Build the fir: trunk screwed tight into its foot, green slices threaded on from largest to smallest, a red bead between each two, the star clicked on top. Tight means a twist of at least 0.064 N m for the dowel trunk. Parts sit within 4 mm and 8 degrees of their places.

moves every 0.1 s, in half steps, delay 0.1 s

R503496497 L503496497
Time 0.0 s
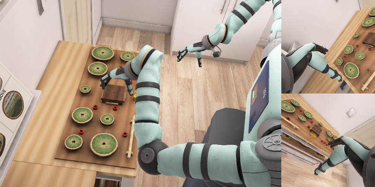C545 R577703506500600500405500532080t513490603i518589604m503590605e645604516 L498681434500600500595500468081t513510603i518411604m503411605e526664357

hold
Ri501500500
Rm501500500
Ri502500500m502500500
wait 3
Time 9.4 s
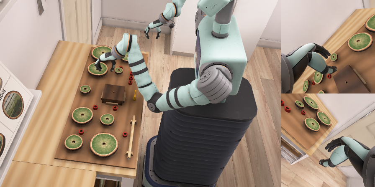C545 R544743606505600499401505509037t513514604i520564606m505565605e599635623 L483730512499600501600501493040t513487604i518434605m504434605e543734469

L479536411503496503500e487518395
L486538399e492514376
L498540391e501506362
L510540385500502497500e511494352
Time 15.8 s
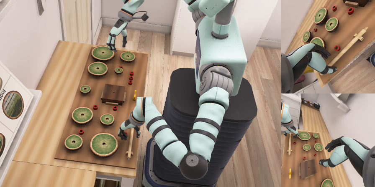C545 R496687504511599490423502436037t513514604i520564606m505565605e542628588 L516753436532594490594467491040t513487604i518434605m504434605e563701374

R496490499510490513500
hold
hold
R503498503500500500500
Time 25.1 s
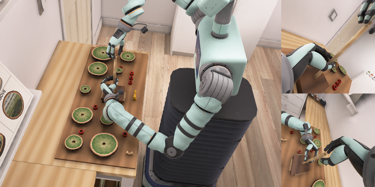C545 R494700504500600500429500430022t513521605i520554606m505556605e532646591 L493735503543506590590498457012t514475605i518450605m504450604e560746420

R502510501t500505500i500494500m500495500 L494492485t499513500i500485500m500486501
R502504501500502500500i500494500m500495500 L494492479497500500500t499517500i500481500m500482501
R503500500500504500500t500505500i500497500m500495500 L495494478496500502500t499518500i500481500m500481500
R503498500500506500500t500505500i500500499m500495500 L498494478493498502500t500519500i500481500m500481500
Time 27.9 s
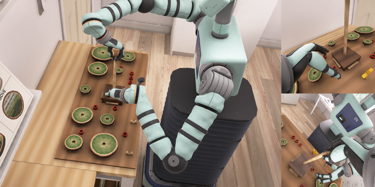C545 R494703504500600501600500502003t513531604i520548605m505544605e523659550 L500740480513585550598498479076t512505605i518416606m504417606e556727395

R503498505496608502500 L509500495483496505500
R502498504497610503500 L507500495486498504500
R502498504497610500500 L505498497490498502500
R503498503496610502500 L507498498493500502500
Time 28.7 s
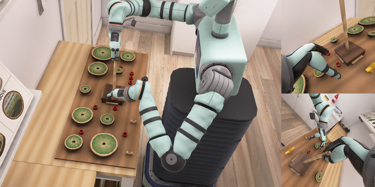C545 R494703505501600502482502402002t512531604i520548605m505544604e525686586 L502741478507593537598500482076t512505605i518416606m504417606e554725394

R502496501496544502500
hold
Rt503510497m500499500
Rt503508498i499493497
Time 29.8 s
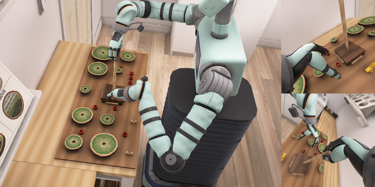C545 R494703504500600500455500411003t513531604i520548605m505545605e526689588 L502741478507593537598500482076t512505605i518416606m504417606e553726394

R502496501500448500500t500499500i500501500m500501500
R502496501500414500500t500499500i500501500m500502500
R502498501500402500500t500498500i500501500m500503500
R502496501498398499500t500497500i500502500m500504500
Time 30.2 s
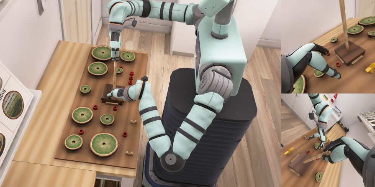C545 R494703505500600501500501400006t513529604i521551606m505546605e525687586 L502741478507593537598500482076t512505605i518416606m504417606e553726394

R501496498500396500500t500495500i500505500m500507500
R501496498499398502500t500494500i500506500m500511500
R503496500499398502500m501511500
R502496501500396500500i499502500m501505500
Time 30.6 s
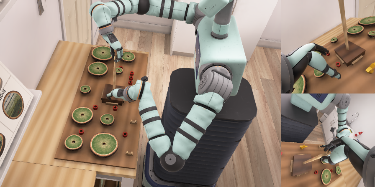C545 R494703504500600500571500429018t513524604i521555605m505554605e521676575 L502741478507593537598500482076t512505605i518416606m504417606e553726394

R502496501502396501500m501500500
R503498500500398503500m500498500
R504498501500398503500
R504496501502396504500
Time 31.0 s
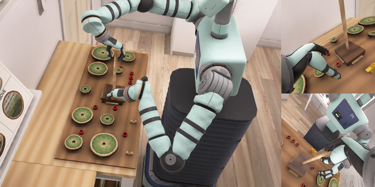C545 R493703504501600499600499491021t513523604i520557605m506557605e522660553 L502741478507593537598500482076t512505605i518416606m504417606e553726394

R503496503502396504500
R505498504503396503500
R506500505503396500500
R503500505502396501500
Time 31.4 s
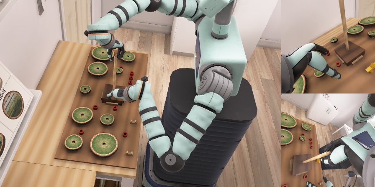C545 R494703503500600499570500571021t513522604i520557605m505556605e528649537 L502741478507593537598500482076t512505605i518416606m504417606e553726394

R503498505502396501500e511464519
R505498504502398501500
R503498503500398503500
R503496503499398502500
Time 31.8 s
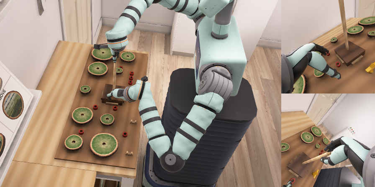C545 R494703504501600500508500600021t513522604i520557605m505556605e531641540 L502741478507593537598500481076t512505605i518416606m504417606e553726394

R504496501500398500500e499478558
R503496503500400500500
R502498504498400499500
R503498503498400499500
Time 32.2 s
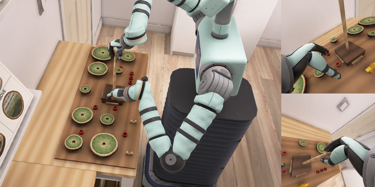C545 R494703504500600500428500569021t513522604i520557605m505556605e531635553 L502741478507593537598500481076t512505605i518416606m504417606e553726394

R503496503500398500500
R502496504498398499500e499522600
R502496504498400499500
R502498504498400499500
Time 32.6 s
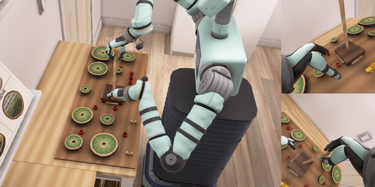C545 R494703504500600501400500497021t513522604i520557605m505556605e531636572 L502741478507593537598500481076t512505605i518416606m504417606e553726394

R502500504498398499500
R499498504498406499500
R497496503496444499500
R497496503496482499500
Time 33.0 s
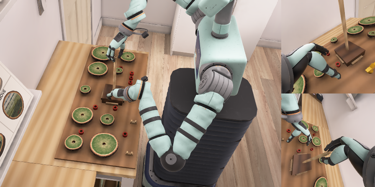C545 R494703504499600501426500432021t513522604i520557605m505556605e532643589 L502741478507593537598500482076t512505605i518416606m504417606e553726394

R500498500498498499500
hold
Rt500502500i500497500m500498500
R503498503500504500500t500504500i500495500m500496500
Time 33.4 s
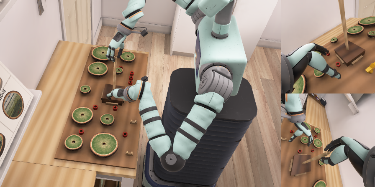C545 R494703504500600500429500430021t513522604i520557605m505556605e533645591 L502741478507593537598500482076t512505605i518416606m504417606e553726394

R503498503500506500500i500495500m500496500
R502498501500508500500t499504500i500494500m500496500
R502496501500512500500t499504500i500494500m500495500
R503496500500516500500t500504500i500494500
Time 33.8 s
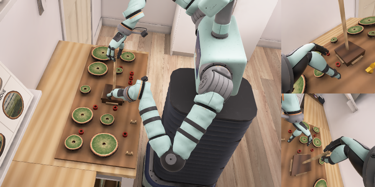C545 R494703504500600500425500434012t513527604i520551606m505552605e533645590 L502741478507593537598500482076t512505605i518416606m504417606e553726394

R504498501500526500500t500504500i500499499m500495500
R504498501500558500500t500501500i500500499m500495500
R502498501501592498500t500499500m500495500
R503498500502606501500t501503499i500496499m500500499
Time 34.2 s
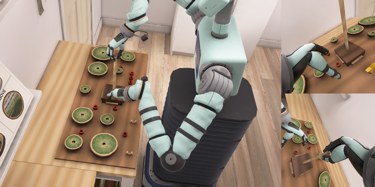C545 R494703504501600500407501463006t512529605i520550605m505547605e532641586 L502741478507593537598500482076t512505605i518416606m504417606e553726394

R504498498502608501500t501508498i499493499m500499499
R501498498502610501500t502514496i498492498m500498498
R503498500502610501500t502514496m500496498
R502498501502608501500i498492498m499495498e495508404
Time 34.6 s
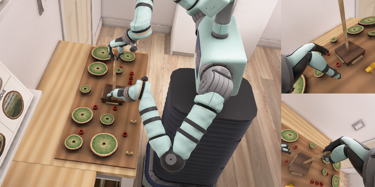C545 R494703504501600499410501543003t511531604i520548606m505546605e531634566 L502741478507593537598500482076t512505605i518416606m504417606e553726394

R502498501503608500500t504512496i499492497
R502498501503610500500
R502498501502610501500t504512496i498491497m500497499
R502498501500608500500
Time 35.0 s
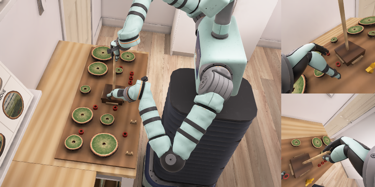C545 R494703504500600500472500596001t511531604i521548606m504543604e531637547 L502741478507593537598500482076t512505605i518416606m504417606e553726394

R503500503500606500500
R503500503500606500500
R500498503500606500500
R500500503500608500500t505512495i497491496m500500499e480552502
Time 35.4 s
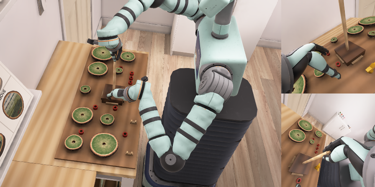C545 R494703504500600500552500586001t511531604i521548606m505543604e530644536 L502741478507593537598500482076t512505605i518416606m504417606e553726394

R502500504499608502500
R503500505500606500500
R505500507500606500500
R503498505499608502500
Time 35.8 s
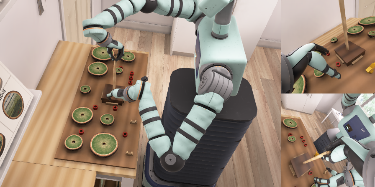C545 R493704504500600501598500520001t511532603i520549606m505544603e525654542 L502741478507593537598500482076t512505605i518416606m504417606e553726395

R503498505497608500500
R503498505497608500500e491582611
R503498505497608500500
R502498504496610502500
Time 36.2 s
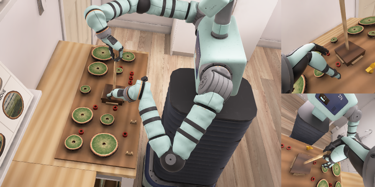C545 R494704504500600502581501442001t511532603i520549606m505544603e520668565 L502741478507593537598500482076t512505605i518416606m504417606e553726394

R503498503497610503500
R503498503497608503500e523564567
R503498503497608503500t505511497m500500501
R503498503497608503500
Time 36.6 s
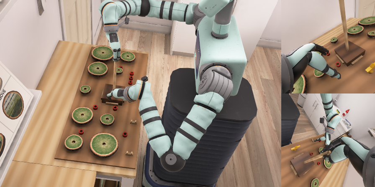C545 R494704504501600502511502401001t511532603i520549606m505544603e524683583 L502741478507593537598500481076t512505605i518416606m504417606e553726394

R504496501497600503500
R504496501497562503500
R503496500497522503500
hold
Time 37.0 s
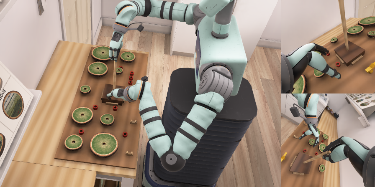C545 R494704504501600500454501411001t512532604i520549606m505544604e527687589 L502741478507593537598500482076t512505605i518416606m504417606e553726394

hold
R502496501499494502500t504509497i499491497
R502494501499482502500t501503499i500497499
R503496503502448501500t500499500i500501500m500501500
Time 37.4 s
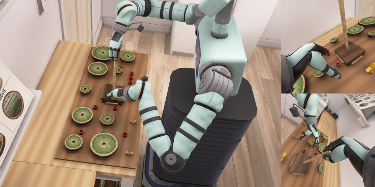C545 R494704504500600500457500410002t512532604i521549606m505544604e527687589 L502741478507593537598500482076t512505605i518416606m504417606e553726394

R504496501502414501500t500499500i499501500m500502500
R502496501500400500500t500498500i499501500m500503500
R500496500500398500500t500497500i499502499m500504500
R500496500500396500500t500494500i499505499m500508500
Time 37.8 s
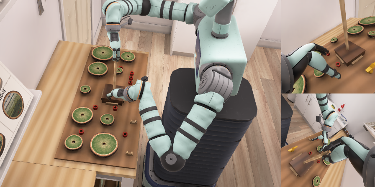C545 R494704505500600501510501400005t512530604i520552606m504545604e525684585 L502741478507593537598500482076t512505605i518416606m504417606e553726394

R503496500500396500500t500493500i500506499m500511501
R503496500499398502500i500504500m501512501
R503496500499398502500t501497500m501508501
R503496500502396501500m501501500
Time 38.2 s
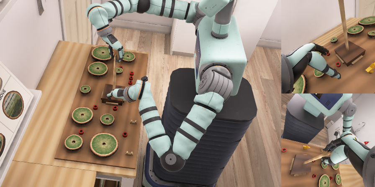C545 R494704504501600499583499445021t512523604i520557605m505557605e521671570 L502741478507593537598500482076t512505605i518416606m504417606e553726394

R503498500502396501500i500499500m500498500
R503498500500398503500
R503496503500398503500
R505496504502396504500
